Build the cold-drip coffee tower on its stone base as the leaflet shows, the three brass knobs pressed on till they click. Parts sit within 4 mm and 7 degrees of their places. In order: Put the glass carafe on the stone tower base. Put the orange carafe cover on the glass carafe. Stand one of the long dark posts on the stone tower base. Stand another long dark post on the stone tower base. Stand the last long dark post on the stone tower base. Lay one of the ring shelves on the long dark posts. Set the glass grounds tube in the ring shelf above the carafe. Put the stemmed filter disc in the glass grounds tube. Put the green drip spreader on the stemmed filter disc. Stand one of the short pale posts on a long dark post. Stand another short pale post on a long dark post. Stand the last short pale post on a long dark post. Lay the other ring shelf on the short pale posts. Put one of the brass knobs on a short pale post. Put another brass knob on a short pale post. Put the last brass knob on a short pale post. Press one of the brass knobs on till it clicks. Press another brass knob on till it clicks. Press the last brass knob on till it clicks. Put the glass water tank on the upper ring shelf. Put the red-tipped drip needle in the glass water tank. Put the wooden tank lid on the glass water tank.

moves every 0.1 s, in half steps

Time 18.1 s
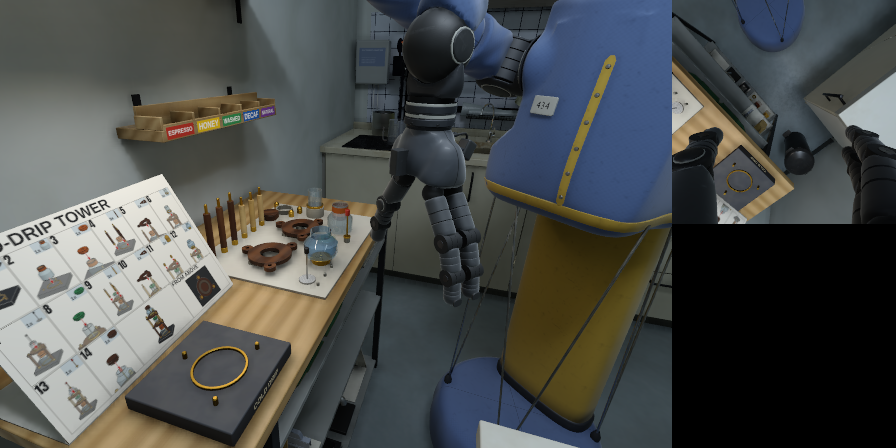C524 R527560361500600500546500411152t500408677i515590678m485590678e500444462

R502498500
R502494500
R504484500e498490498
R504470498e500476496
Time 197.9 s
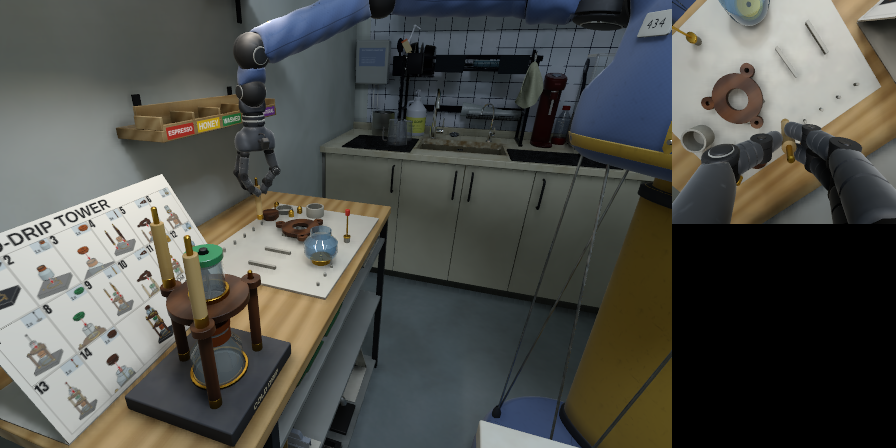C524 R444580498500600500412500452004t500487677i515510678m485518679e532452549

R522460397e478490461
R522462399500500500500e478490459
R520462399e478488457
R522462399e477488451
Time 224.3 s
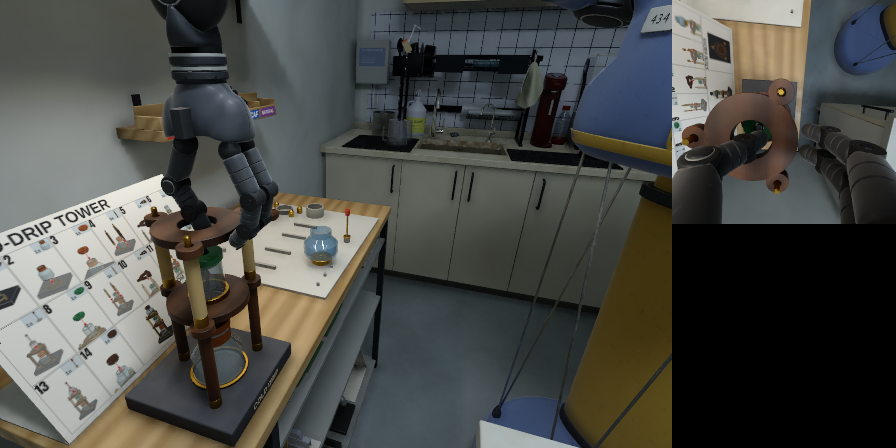C524 R461547358501600501594499467042t500467676i515532678m485532678e519428446

R504476500
R504448504
R503424512
R502422542e506452532
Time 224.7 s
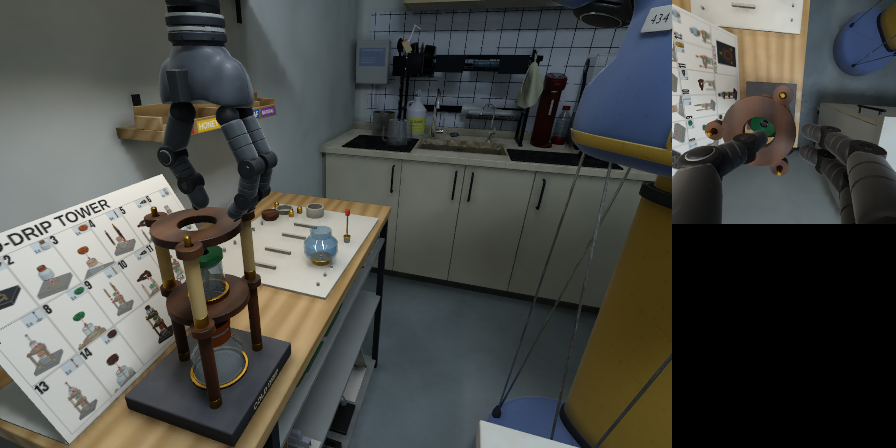C524 R461536360500600500594500467042t500467676i515532678m485532678e520422448

R502444572
R500482596
R500514604
R502534604
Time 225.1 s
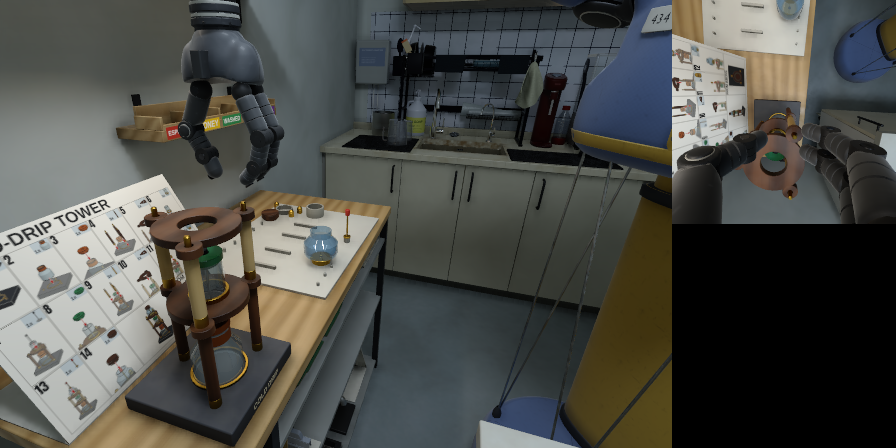C524 R461534381500600500594500467042t500467676i515532678m485532678e519416466

R502536602502498500500e491512584
R504536600e495510580
R504534600e497516582
R504536602e499520584
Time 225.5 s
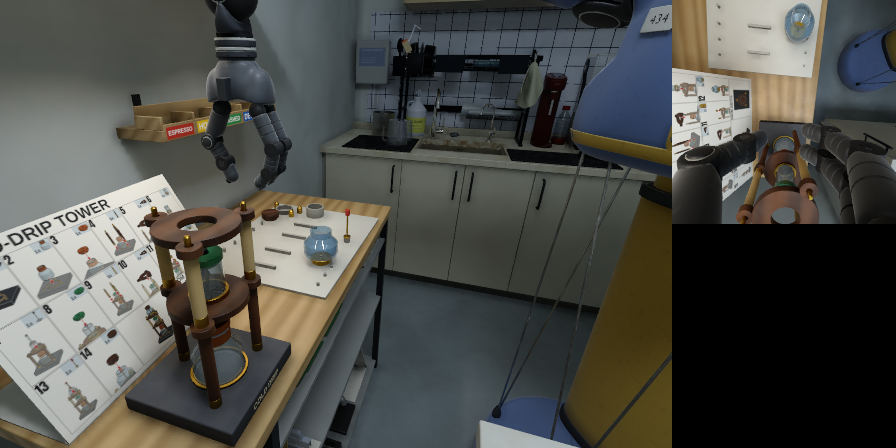C524 R461542402500600501595500468042t500467676i515532678m485532678e518418485

R502536604e501520582
R500536604e503520580
R500536602500498500500e505522578
R502536602e509520579
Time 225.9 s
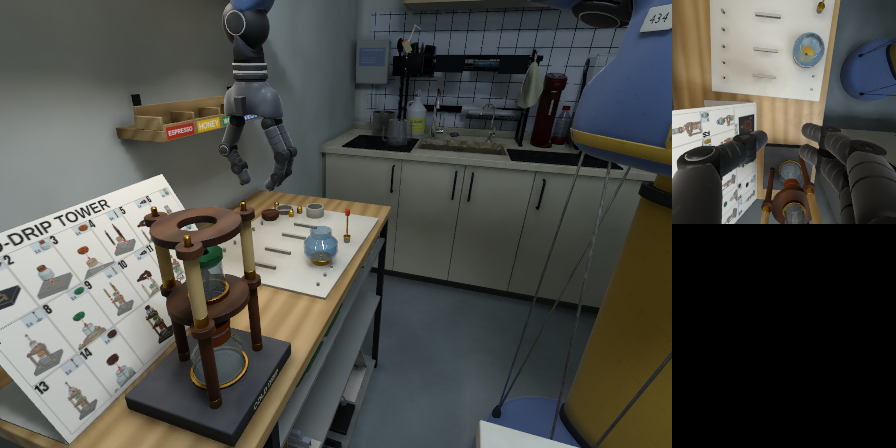C524 R461551425500600501595500468042t500467676i515532678m485532678e520421503

R502536602e510528577
R502534600e509550585
R502536602e513554589
R502536604500498500500e517538579
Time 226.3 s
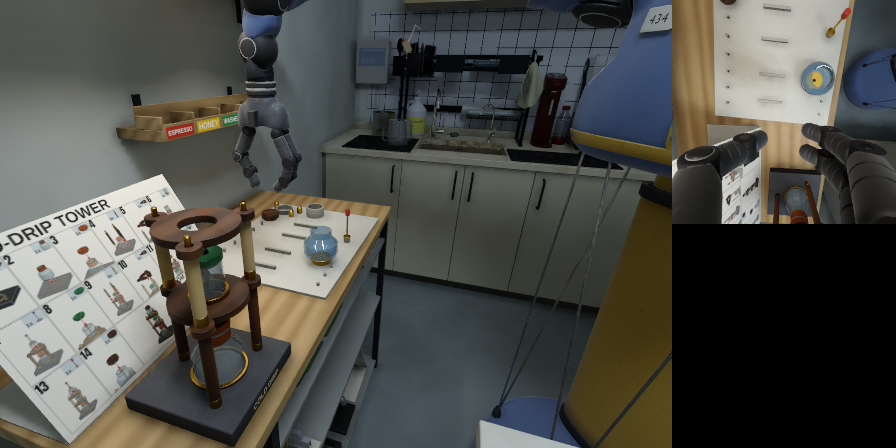C524 R461559447500600500595500469042t500467676i515532678m485532678e523428522

R502536604
R502534600e520542571
R502534600e524554577
R500536602
